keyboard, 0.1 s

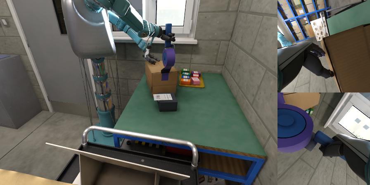R 223 167 933, 96 19 -20, 19 9 98, 0, tips 33 69 103, 20 34 91, 6 37 68. L 126 384 1169, 77 46 -44, 46 7 88, 70, tips 14 -5 125, 21 -89 126, 4 -90 125. Base. Camera 1409, -1 49 87, 100 3 0

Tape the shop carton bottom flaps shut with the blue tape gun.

R> a1 r1 w7 k1 L> z3 thumb 0 0 -1
